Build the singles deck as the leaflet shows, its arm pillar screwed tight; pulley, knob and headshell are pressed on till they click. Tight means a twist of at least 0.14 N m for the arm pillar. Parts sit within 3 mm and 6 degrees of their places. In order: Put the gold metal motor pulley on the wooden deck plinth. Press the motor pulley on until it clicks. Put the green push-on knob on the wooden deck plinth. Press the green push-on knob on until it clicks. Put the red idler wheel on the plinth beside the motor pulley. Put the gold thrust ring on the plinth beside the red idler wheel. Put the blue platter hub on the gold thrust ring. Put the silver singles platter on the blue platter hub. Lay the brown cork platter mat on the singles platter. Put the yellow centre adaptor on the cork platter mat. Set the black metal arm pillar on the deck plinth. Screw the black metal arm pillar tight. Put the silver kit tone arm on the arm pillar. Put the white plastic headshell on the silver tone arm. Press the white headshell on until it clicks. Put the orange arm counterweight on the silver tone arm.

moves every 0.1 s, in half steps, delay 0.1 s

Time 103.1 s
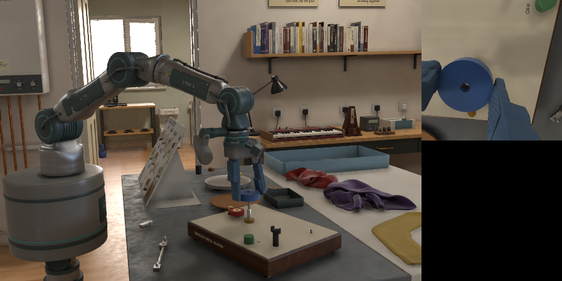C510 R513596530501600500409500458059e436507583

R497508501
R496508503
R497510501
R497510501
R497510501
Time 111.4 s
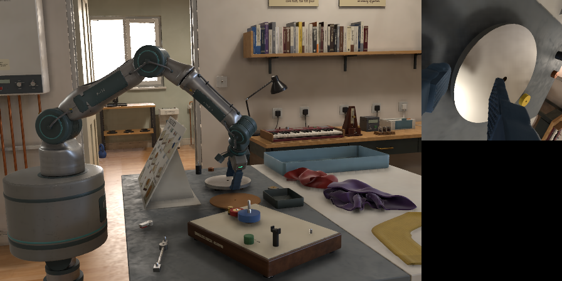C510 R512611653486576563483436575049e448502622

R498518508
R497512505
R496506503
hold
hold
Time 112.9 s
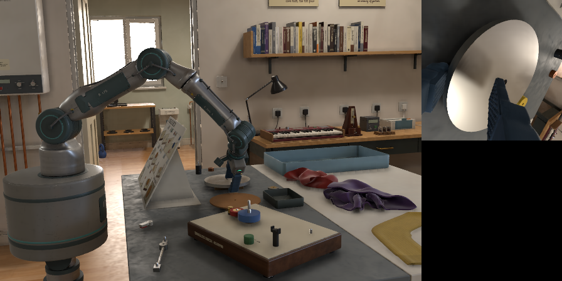C510 R511613660485573566483432571050e449503626

R496472503524500505500
R498472504522500504500
R497482501516500504500
hold
hold
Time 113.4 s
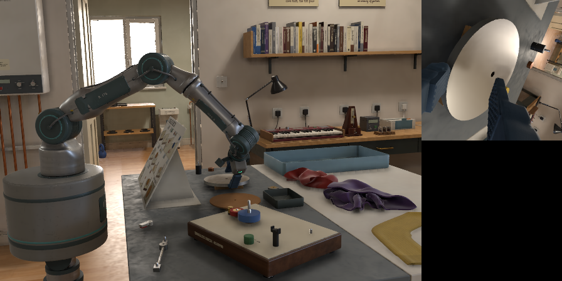C510 R511608660482560578486420559050e451507621

hold
R504496493
R507498486498500499500
R509504491492492498500
R507510504485482495500
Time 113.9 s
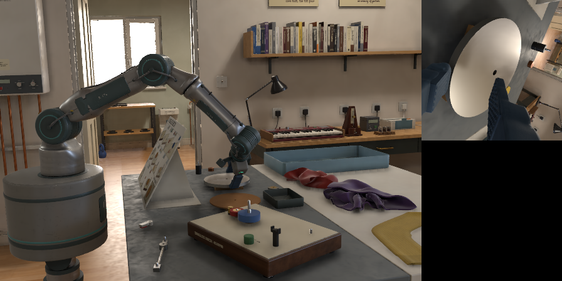C510 R513608658482561577486421559049e451508620

R505516512481476493500
R505516512479476492500
R506514510479476492500
R505512512481478493500
R501514512487486496500
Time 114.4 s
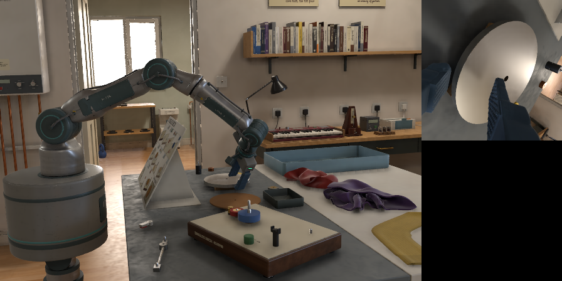C510 R515612660472574561468433567049e454512626

R496514509
R493508510
R491502513
R489496517
R488496519
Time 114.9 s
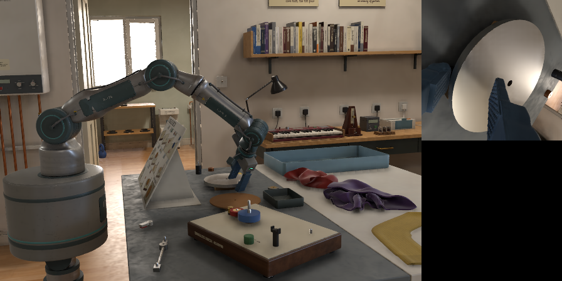C510 R514615663470577556465436568049e454513630

R491490513505500503500
R495484506513500506500
R498478499518500509500
R498474499520500510500
R497472501521500511500
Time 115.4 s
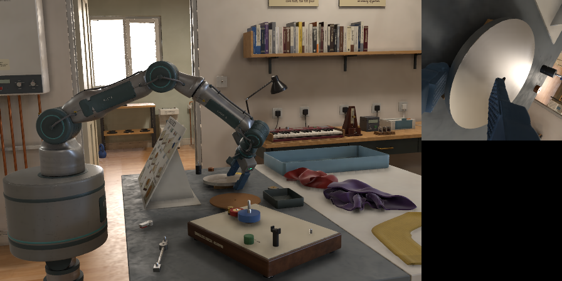C510 R513612665467570563468429562050e455514629

R495474502520500510500
R495482502513500506500
R496490504505500503500
hold
hold
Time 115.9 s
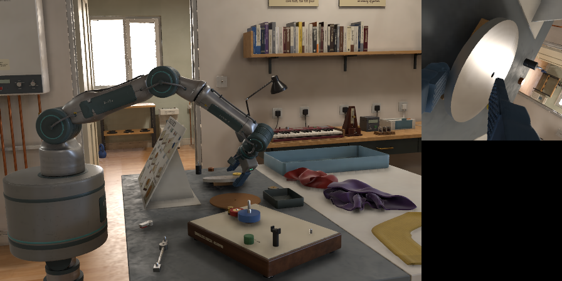C510 R513608665463561571472420554050e456518626

R496498503500500500460
R496498503500500500460
R496498503500500500460
hold
R496496503500498500467
R497496501
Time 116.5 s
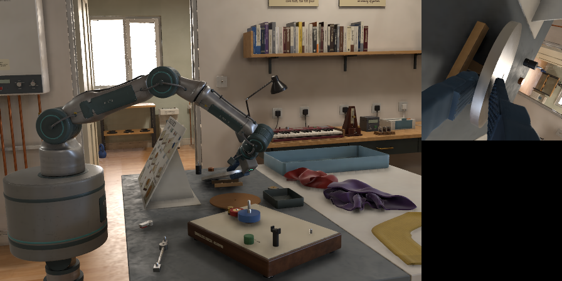C510 R513608665463560571472420554017e456518626

R496494503500500500500
R493478510
R487460521
R485452526
R484450528495500497500
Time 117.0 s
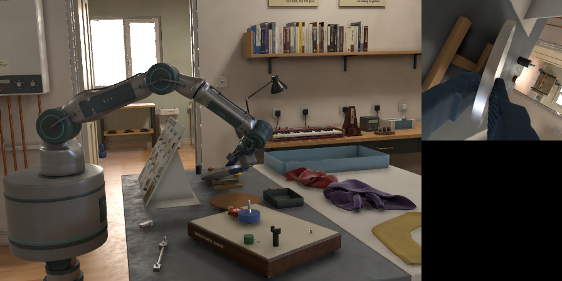C510 R512603668463559571473420553014e455516627

R483454530484500492500
R481458533472500484500
R479460538465498480500
R478462540463500479500
R477468542462500481500
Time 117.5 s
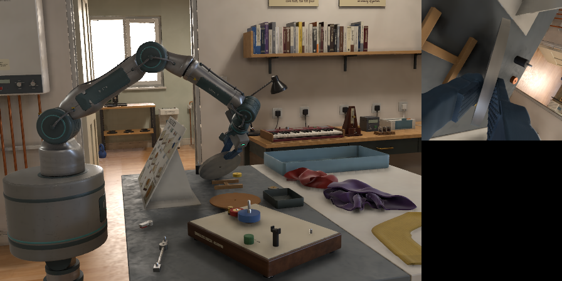C510 R507593676470576558465434567012e446498635

R477472542463500479500
R476478544465498480500
R475480546465500480500
R474486547464500482500
R475492546466500483510
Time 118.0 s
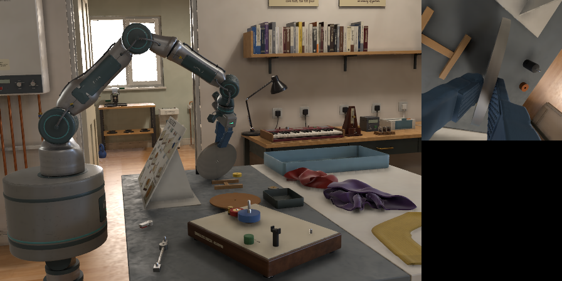C510 R502586687484594531457465583012e432481648

R483498530477500488503
R492506512
R497518501
R496522500
R495520502
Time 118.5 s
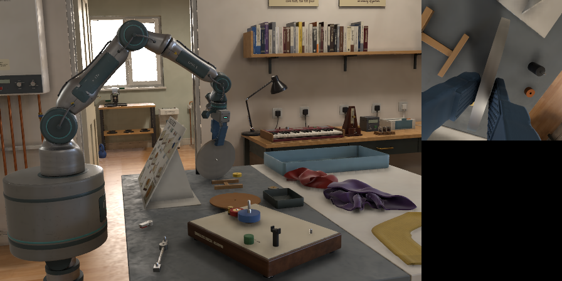C510 R499588692490598518455480587015e426478655

R495516502
hold
R496502500
R498498499
R498498499500498500484
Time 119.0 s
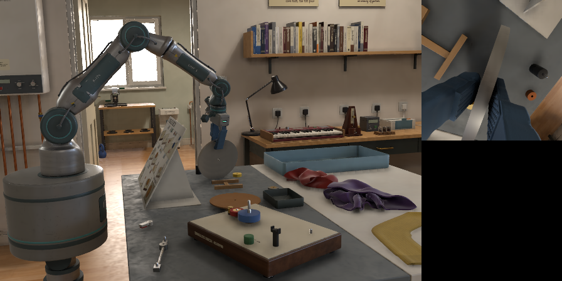C510 R498591693490598518455480587016e427479656

hold
hold
hold
R499492497
R499464497
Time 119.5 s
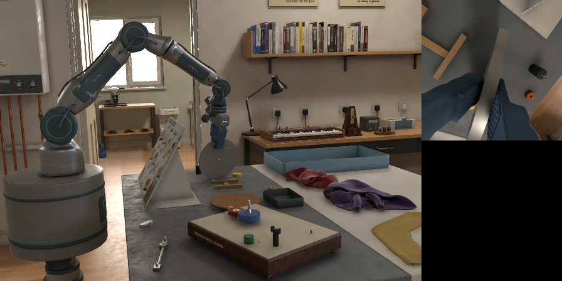C510 R498591693490598518454479586012e427479656

R499436497
R498440499
R498464499
hold
hold
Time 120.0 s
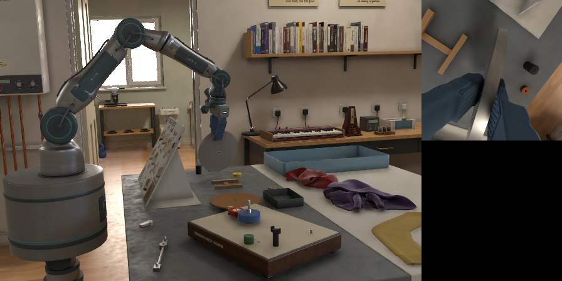C510 R499582693490598517454480587012e424476655

R497494496
hold
R499486493504504500500
R502474483506506501500
R504466464510510503500
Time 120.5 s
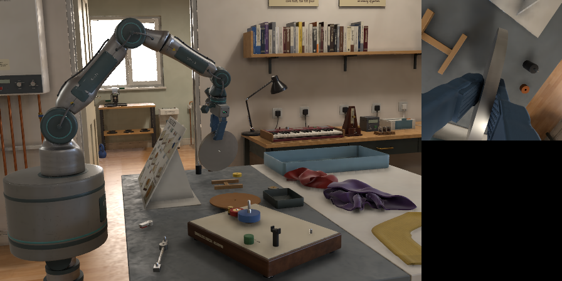C510 R499581692490598519456478587012e424476655

R509468446513514504500
R511474429517518506500
R512480419517520506500
R512482414518520504500
R511484411518522504500
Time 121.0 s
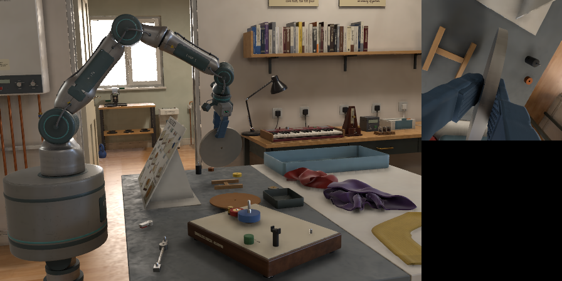C510 R501576677489594533470465589012e424474645

R511488411518522504500
R511490411519524503500
R510490413519524503500
R508490412519524503500
R506492411517524502500
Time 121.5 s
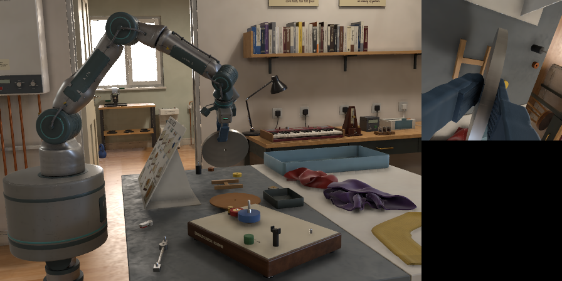C510 R505574654494586551490449585012e424474630

R506494411518524500500
R505494413521524499500
R505494413521526499500
R505494413520526496500
R505492413518526496500
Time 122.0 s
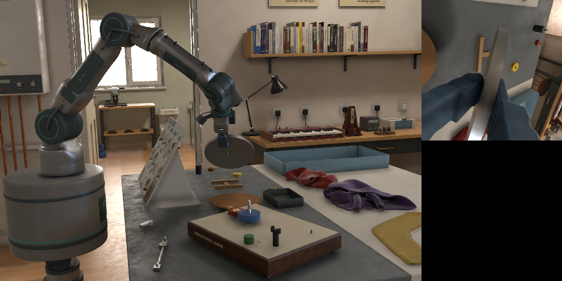C510 R507574631508576565509435575012e424476616

R505494413518526496500
R505496413521526495500
R504496412520526492500
R502496411520528492500
R502494411518528491500
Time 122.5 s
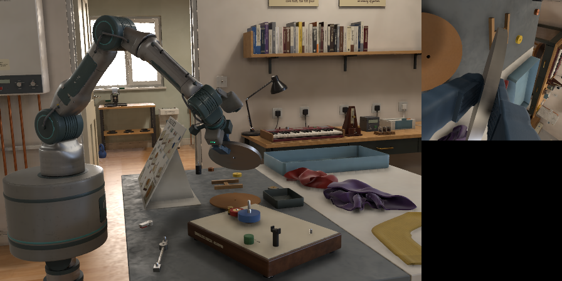C510 R509575607528563572522423559012e422480601

R502496411518528491500
R502496411518528491500
R502496411517528488500
R500496411518528487500
R498498410516528486500
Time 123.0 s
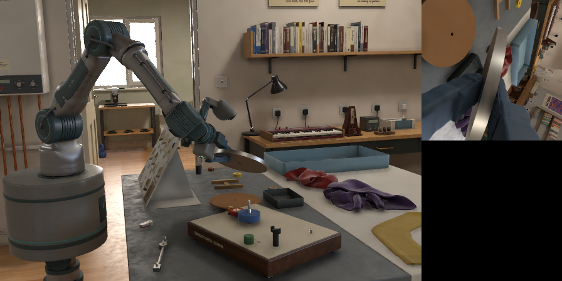C510 R510575584551549571528413540012e419484588

R498498410516528486500
R498498410515528483500
R497500411515528483500
R495500411513528482500
R494502410513528482500
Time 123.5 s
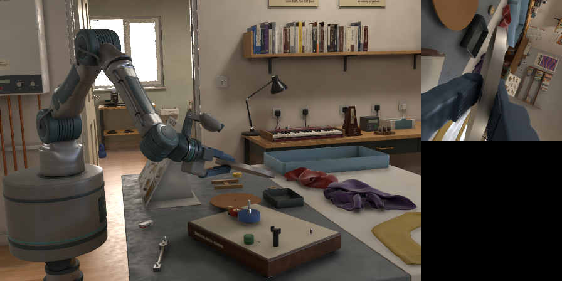C510 R510576560573533560525405521013e415491575

R494502410513528479500
R492506413513528479500
R490510417510526480500
R490514426509522482500
R492516440506518483500
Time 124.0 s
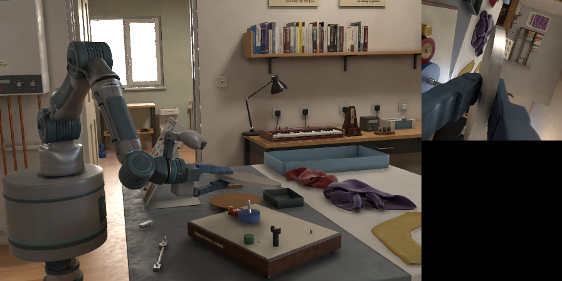C510 R508580536590515541513401507013e412500564

R494520459504514487500
R494522477503508490500
R496514491
R498504499
hold
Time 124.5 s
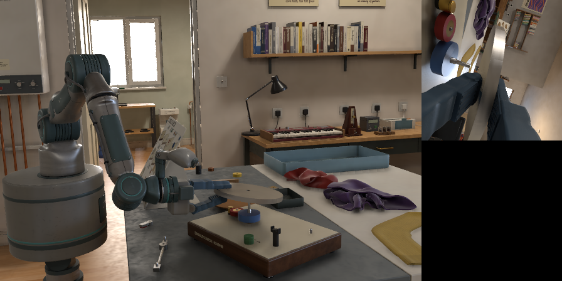C510 R507586527594508534507400503014e411509558

hold
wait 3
R496490503
hold
hold
hold
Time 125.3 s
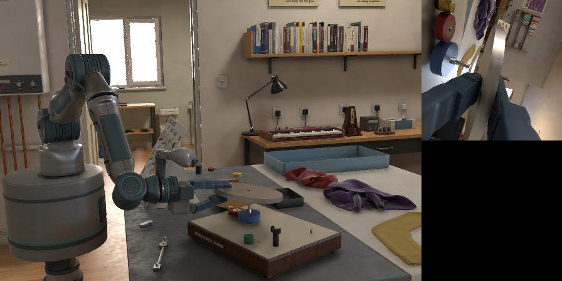C510 R507586528594508534507400504014e411509558

R500504513505502485500
R502512523507502477500
R503522526507500481500
R500516518
R499510511
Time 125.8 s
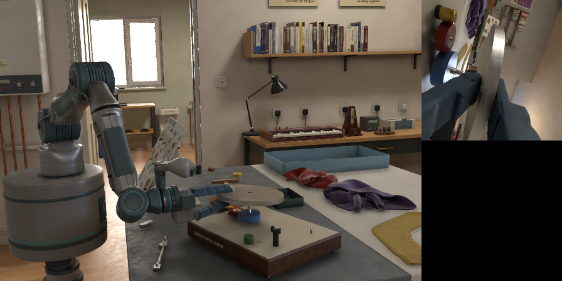C510 R508590531594498534498400500014e414514557

R497506505
R499504502
R497502501
R497500501
R496500503
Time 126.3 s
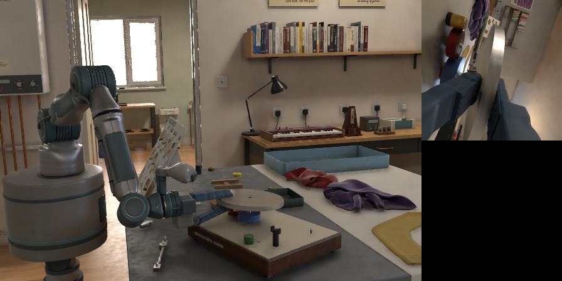C510 R508593532594498534498400500014e415517557

R497502501
R499502502
hold
hold
R498492504500500496500
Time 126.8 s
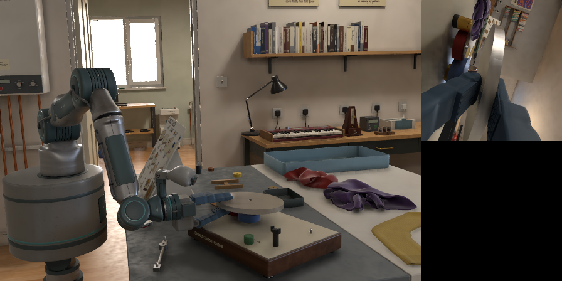C510 R508594532594498534498400500014e415518556

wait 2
R499498502499500497500
R499504502498500499500
R499508502499500502500
R499506502499500502500
R499502502
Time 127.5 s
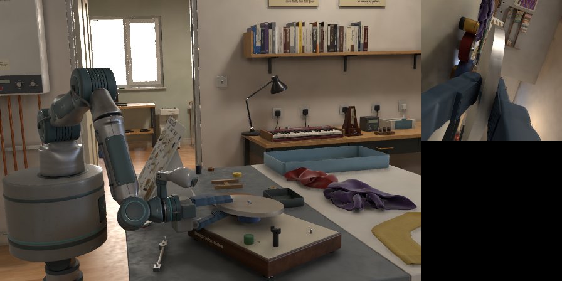C510 R508597532594501533501400501014e415519556

R499500502
R499500502
hold
hold
hold
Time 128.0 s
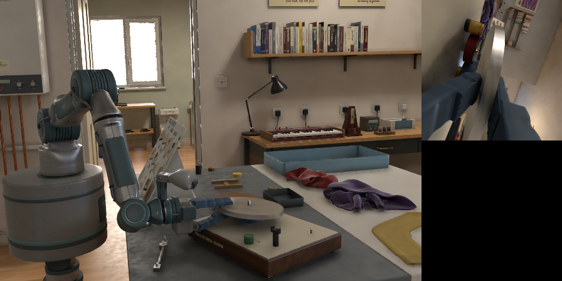C510 R508598532594501534501400501014e415520556

R501502503496502513510
R504508502492502525508
R504502502492500521500
R501502503496500513500
R499504502495500511500
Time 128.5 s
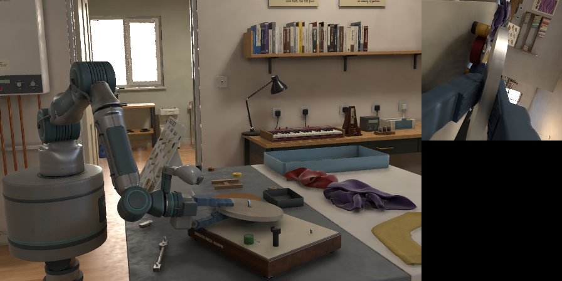C510 R508599532593516533515401505012e415514558

R495508502496502509500
R486504497
R476500495499500502500
R473498491
R472498493
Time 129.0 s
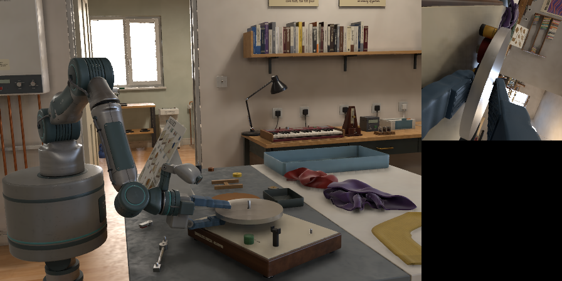C510 R506601531592521532520402507022e413512558

R472498493
R470496492
R463492488
R456488485
R465488489
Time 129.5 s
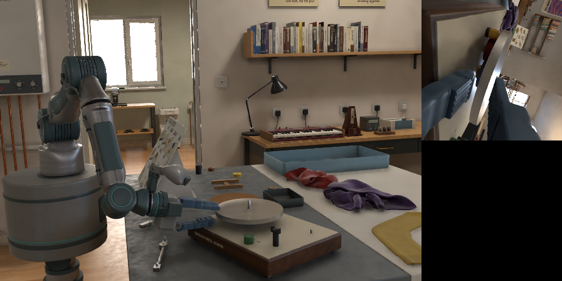C510 R498600528592521532520402507022e409510556

hold
hold
hold
hold
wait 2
R497498501
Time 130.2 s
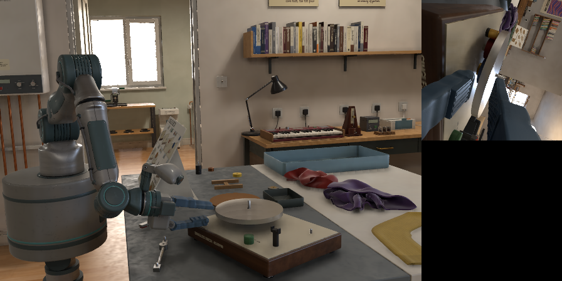C510 R495600527592521533520402507022e407509555

hold
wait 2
R493484519497490505500
R491472540494480513500
R491466567491468518500
R492472588488460523500
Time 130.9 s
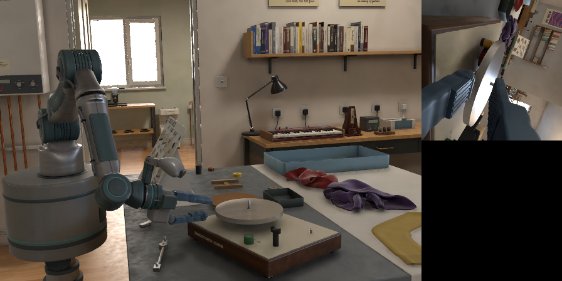C510 R494596533587527540525404512022e406506557

R498480606482454527500
R503484620477450529522
R512492624475448528500
R521500624474446525500
R530510618471444521500
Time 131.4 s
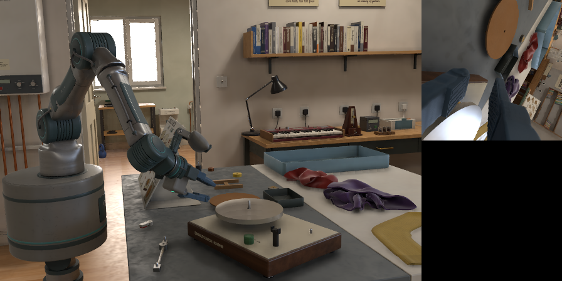C510 R495593561555554563535416541038e413494571

R538518613469444518500
R542524599471446513500
R544528587475448510500
R540534567479454505500
R538536550483462503500
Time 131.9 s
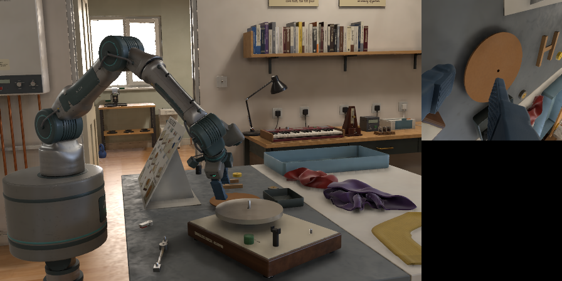C510 R506600587514576564517435574044e430496587

R527534531490472502500
R515530519494482499500
R504518509
hold
hold
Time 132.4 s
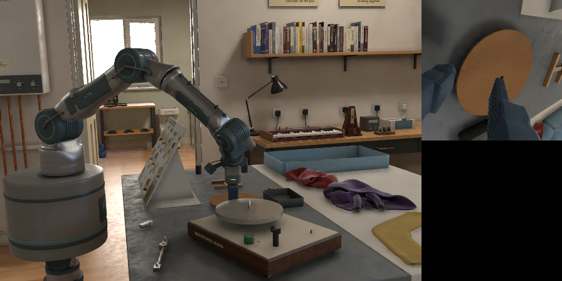C510 R512608593502580560503440580044e439504592

R502510505
R507524513
R508532515
R506530514
R503524513
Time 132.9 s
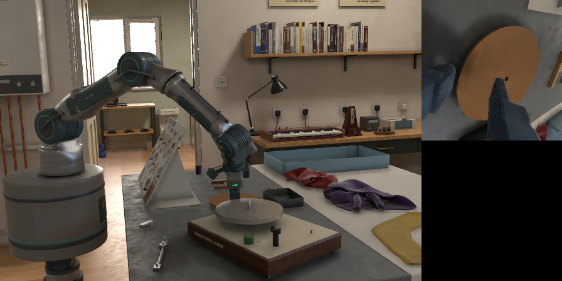C510 R513613595502580560503440580044e441507593

R500516509
R497510505
R496506503
hold
hold
R497498510
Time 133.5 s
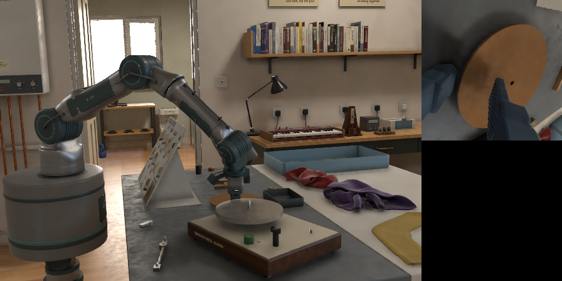C510 R514617596503580560503440580043e443510593

R498494517
R498494521502500501500
R498494521
R497490514507500499500
R499482506512500499500
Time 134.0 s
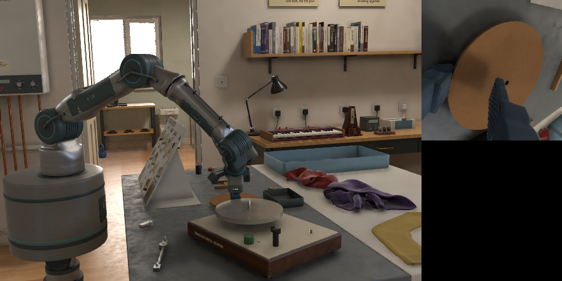C510 R514616599502580560503440580044e443509594

R498476499519500498500
R497474501523500498500
R496474503525500499500
R498474504522500500500
R497482505513500500500
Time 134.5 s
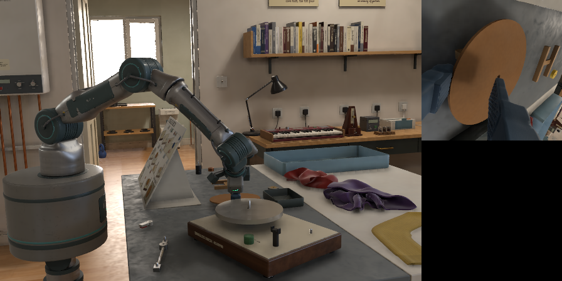C510 R514611600503569572503428569044e443512590

hold
hold
hold
R497496501500500500460
R497496501500500500460
R497496501501500498460
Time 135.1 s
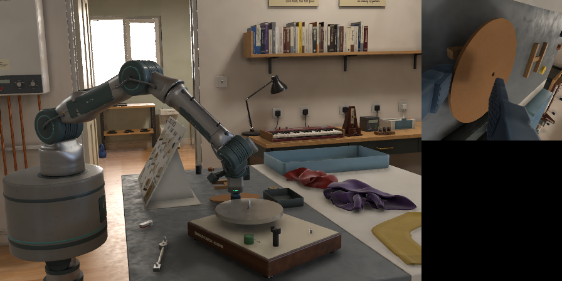C510 R514609600503565576503424565044e443514589

hold
R497498501500500500472
hold
R499498502
R498482513
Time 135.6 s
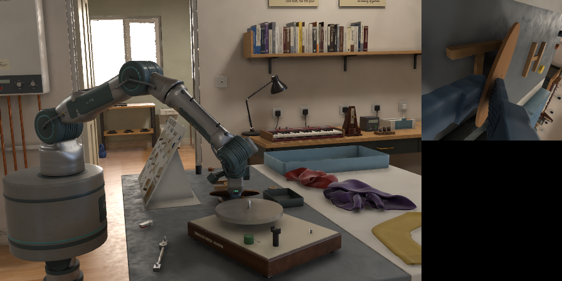C510 R514609601503563577503423563008e443514589

R499464524
R497454532
R498450530
R499438520
R498428508
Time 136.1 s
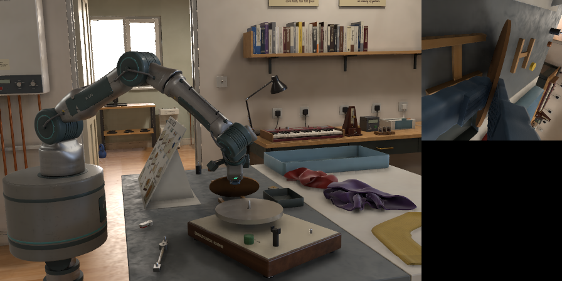C510 R514599606503564577503423564003e441507593

R496446503
R496476503
hold
hold
R496482494503506499500
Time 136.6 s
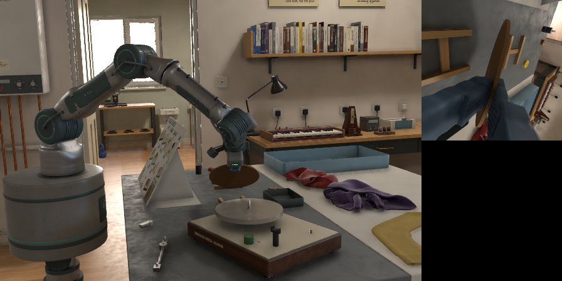C510 R514591607503564576503423564003e439501595

R495466484507512499500
R493460465512522499500
R493464447517530497500
R491470428519536494500
R488476420519538494500
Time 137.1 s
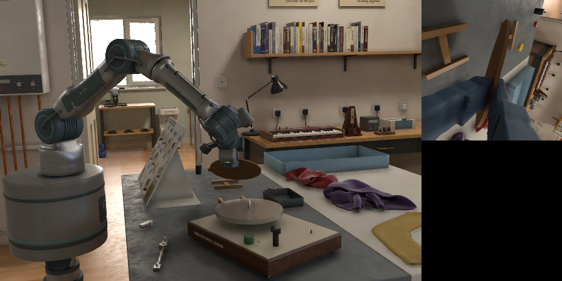C510 R513584598518557580512418555003e434498590

R488480416520538492500
R489484414520538492500
R487486413518538491500
R487488413516536490500
R488490411515536487500
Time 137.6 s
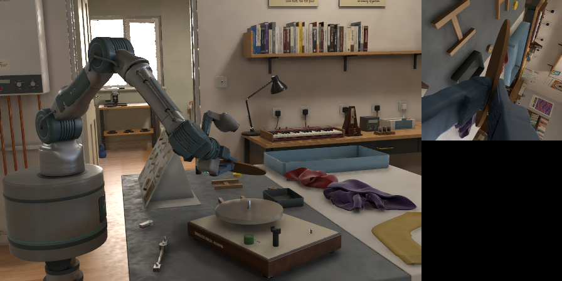C510 R511580575549541577522409534003e424497578

R487494411515536487500
R487494411513536487500
R487494411513536487500
R487496411512536486500
R487500411511536483500
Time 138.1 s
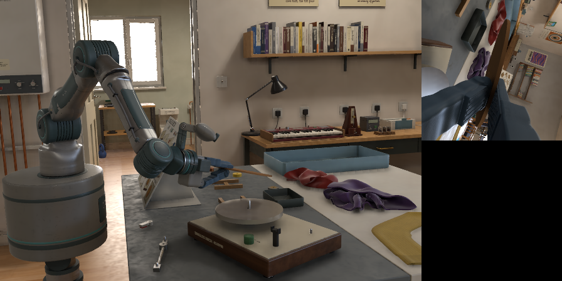C510 R508579551575524561519403515003e415499568

R487504413510534485500
R487508420508532484500
R487512431504528487500
R489518445505524489500
R495520466504514493500
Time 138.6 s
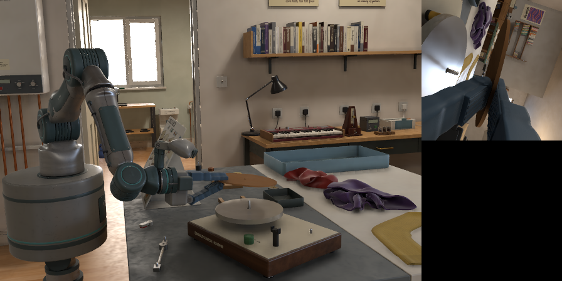C510 R505582530592510539509400505003e410505560

R497522483502508496500
R498512495
hold
hold
R502512505498500499500
R505526507499500497500
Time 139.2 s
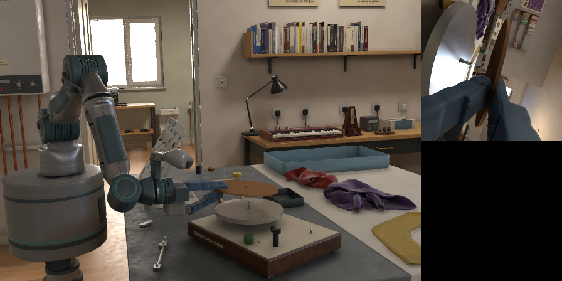C510 R504586526594507534507400503003e410509557

R507532508
R504526506
R499518506
R498510504
R499504502
